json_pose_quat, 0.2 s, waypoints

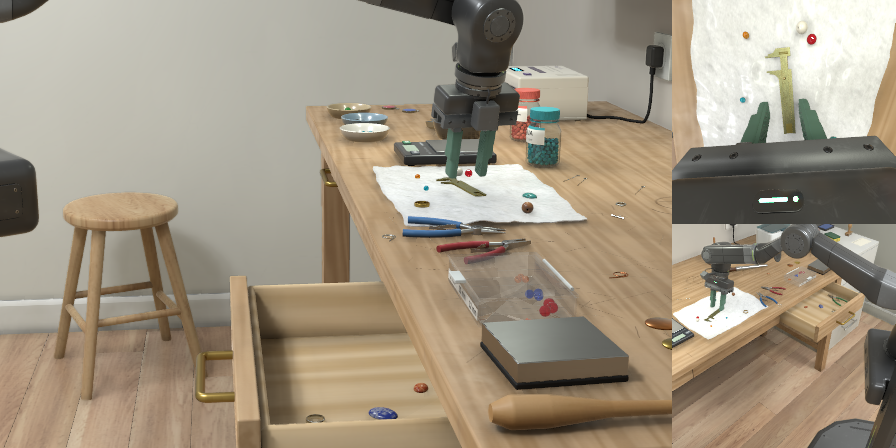R 251 733 815, -23 8 -97, 33 94 0, 35. Camera 1392 -339 1154, -78 57 -26, 59 81 0
{"arm": {"position": [0.251, 0.733, 0.815], "rotation": [0.122, -0.165, -0.979, -0.020], "gripper": 0.035}}

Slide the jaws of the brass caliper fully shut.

{"arm": {"position": [0.252, 0.735, 0.810]}}
